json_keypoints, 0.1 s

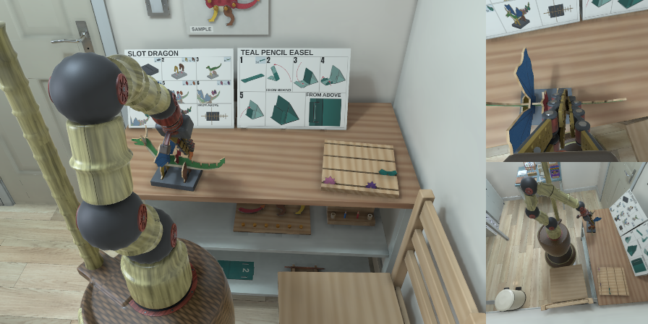R 389 210 893, 44 19 -88, 39 -92 0, 3. Base. Camera -315 -550 1691, 60 47 -65, 59 -81 -4
{"arm": {"points": [336.9, 187.1, 998.0, 385.0, 220.3, 892.6, 393.9, 199.1, 892.5]}, "base": [0.0, 0.0, 0.000]}

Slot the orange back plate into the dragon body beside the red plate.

{"arm": {"points": [335.6, 188.9, 990.0, 385.6, 219.6, 884.8, 393.2, 201.1, 884.9]}, "base": [0.2, 0.1, 0.000]}
